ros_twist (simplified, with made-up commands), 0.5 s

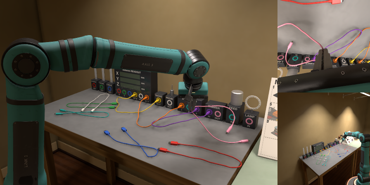R 736 -66 134, 28 30 -91, -74 67 0, 2. Camera 23 -783 561, 50 80 -34, 84 -54 -3

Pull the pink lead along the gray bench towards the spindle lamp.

twist: {linear: {x: -0.101, y: 0.085, z: -0.143}, angular: {x: -0.07, y: 0.05, z: 0.00}}
gripper: {position: 0.000}
